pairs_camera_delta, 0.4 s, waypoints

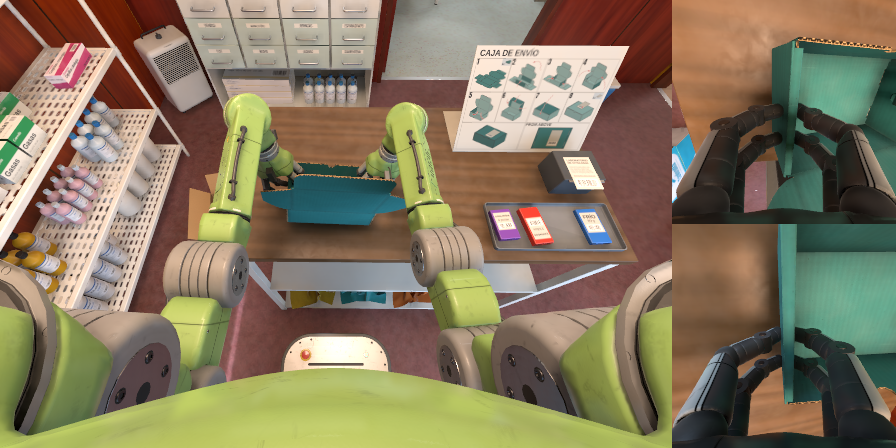R 101 -108 831, -21 44 87, -98 -7 -21, 2, tips 19 -7 144, 18 11 145, -18 11 144, -18 -7 145. L -130 -96 766, 17 44 88, 99 -12 -13, 8, tips 19 16 145, 18 -8 142, -18 -9 142, -18 15 145. Base. Head 0 63. Camera 737, 0 -45 -89

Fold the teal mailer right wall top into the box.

R: position x=+1 y=+8 z=+9 rotation rx=-0.5 ry=+0.5 rz=-0.2 grip=-2 thumb thumb_x=+0 thumb_y=+28 thumb_z=-19 index index_x=+0 index_y=-45 index_z=-32 middle middle_x=+0 middle_y=-42 middle_z=-29 ring ring_x=+0 ring_y=+39 ring_z=-29 | L: position x=-4 y=-2 z=-1 rotation rx=-0.3 ry=-0.1 rz=+0.1 grip=-8 thumb thumb_x=+0 thumb_y=-27 thumb_z=-16 index index_x=+0 index_y=+28 index_z=-19 middle middle_x=+0 middle_y=+28 middle_z=-18 ring ring_x=+0 ring_y=-39 ring_z=-27 | base forward=+0 left=+0 turn_left=+0.0
